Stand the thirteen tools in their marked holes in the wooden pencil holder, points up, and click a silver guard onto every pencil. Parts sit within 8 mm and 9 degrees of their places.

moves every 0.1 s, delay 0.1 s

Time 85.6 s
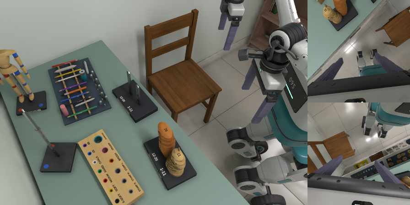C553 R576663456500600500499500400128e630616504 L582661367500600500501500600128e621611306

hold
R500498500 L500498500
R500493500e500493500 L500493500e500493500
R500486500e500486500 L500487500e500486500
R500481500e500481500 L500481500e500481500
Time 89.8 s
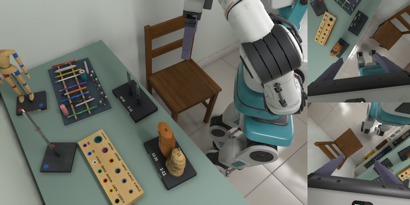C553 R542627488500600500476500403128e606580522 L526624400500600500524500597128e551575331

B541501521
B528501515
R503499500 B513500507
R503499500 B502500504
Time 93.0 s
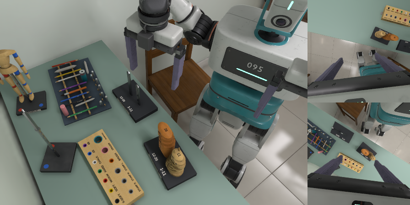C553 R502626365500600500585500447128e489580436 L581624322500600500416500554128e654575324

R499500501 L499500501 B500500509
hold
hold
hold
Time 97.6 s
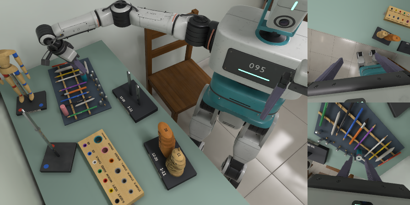C553 R413704451519594528417500555048e469636461 L584624322500600500414500551128e657575326

hold
hold
hold
hold
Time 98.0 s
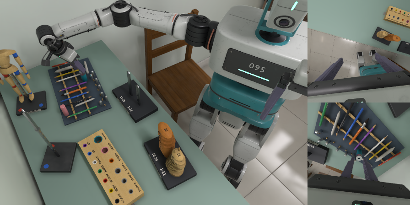C553 R413704451519594529417500555035e469636461 L584624322500600500414500551128e657575326

hold
R500505501
R500510502
R501513502
R501514502
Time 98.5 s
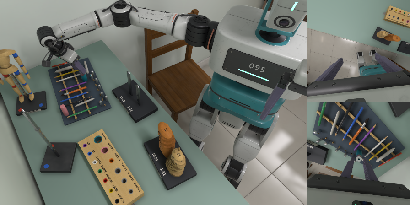C553 R413706452519594529417500555035e469636461 L584624322500600500414500551128e657575326

R501513502
R501511501
R501508500
R500505500
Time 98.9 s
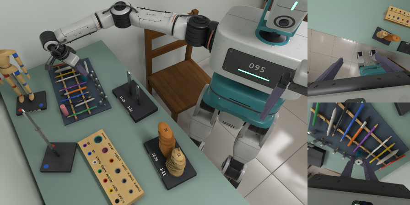C553 R413711452519594529417500555035e469637461 L584624322500600500414500551128e657575326

hold
hold
R500500500499500500495
hold
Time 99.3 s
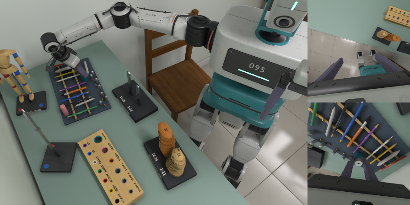C553 R413713452519594529417500555035e469637461 L584624322500600500414500551128e657575326

hold
hold
R500500500500500500495
hold
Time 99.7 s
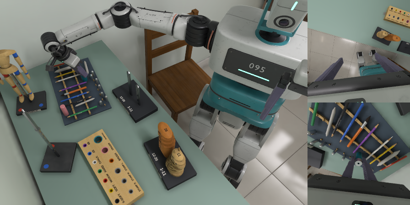C553 R413713452519594528417500555030e469637461 L584624322500600500414500551128e657575326

R500500500500501500495
hold
hold
R500500500500499500505
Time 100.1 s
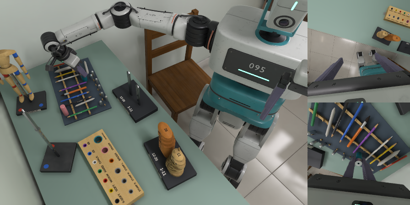C553 R413713452519594528417500556026e469637461 L584624322500600500414500551128e657575326

hold
R500500500500500500500
hold
R500498500
R501490499
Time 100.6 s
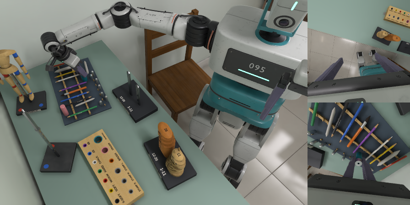C553 R413713452519594528417500556026e469637461 L584624322500600500414500551128e657575326

R501482495500502500500
R503476481500507502500
R507475465499511504500
R510480454498514504500
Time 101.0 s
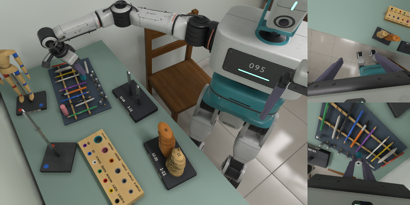C553 R414704446518595526421498561026e470636461 L584624322500600500414500551128e657575326

R512486449498517504500
R513490447498518503500
R514492446497518502500
R516494447497518501500
